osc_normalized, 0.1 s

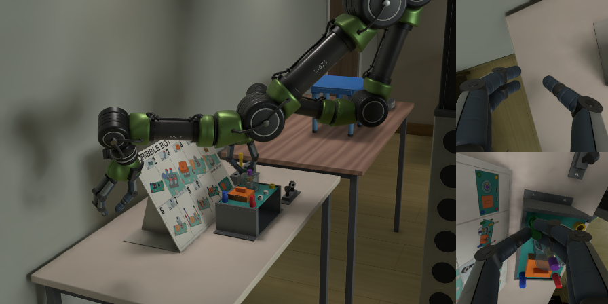R 507 45 897, -9 -1 -100, -96 -27 9, 2, tips 0 -8 144, 12 10 145, -12 13 146. L 638 552 953, 37 11 -92, -33 -91 -24, 30, tips 0 24 145, 12 -23 147, -12 -23 146. Base. Camera -260 1708 1579, 42 -85 -32, -90 -43 -2

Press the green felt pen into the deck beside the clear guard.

[0.002, 0.001, -0.024, 0.000, 0.000, 0.000, 1.00, 0.000, 0.000, 0.000, 0.000, 0.000, 0.000, 0.000, 0.000, 0.000, 0.000, 0.000, 0.000, 0.000, 0.000, 0.000, 0.53, 0.000, 0.000, 0.000, 0.000, 0.000, 0.000, 0.000, 0.000, 0.000, 0.000, 0.000, 0.000]
